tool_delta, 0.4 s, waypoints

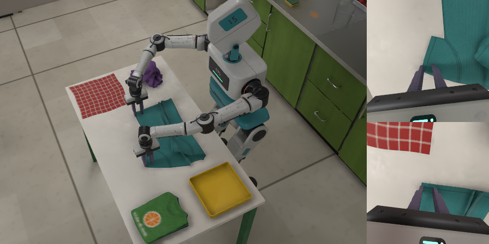R -280 1742 1518, 0 100 0, 90 0 44, 32. L -200 1742 1160, -1 100 0, 90 1 44, 27. Base. Camera 2557, 0 77 64, 100 1 0

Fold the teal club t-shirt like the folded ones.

R500501503500500500493 L500500504500500500486 B500500500
